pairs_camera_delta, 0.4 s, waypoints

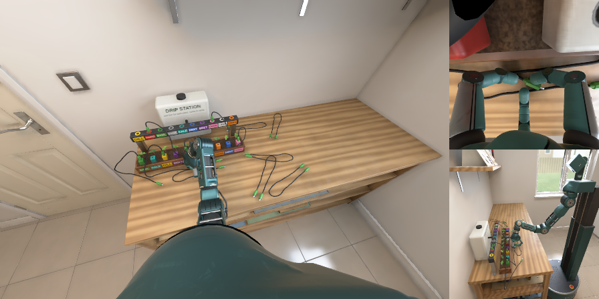R -154 113 818, 0 64 77, 95 24 -21, 24, tips 0 -20 136, 18 10 136, -17 10 136. Base. Camera 708, 0 -64 -77

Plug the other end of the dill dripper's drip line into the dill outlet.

position x=+0 y=+6 z=+8 rotation rx=+0.2 ry=-0.1 rz=+0.0 grip=+1 thumb thumb_x=+0 thumb_y=-1 thumb_z=+1 index index_x=+0 index_y=+0 index_z=+0 middle middle_x=+0 middle_y=+0 middle_z=+0 | base forward=+0 left=+0 turn_left=+0.0
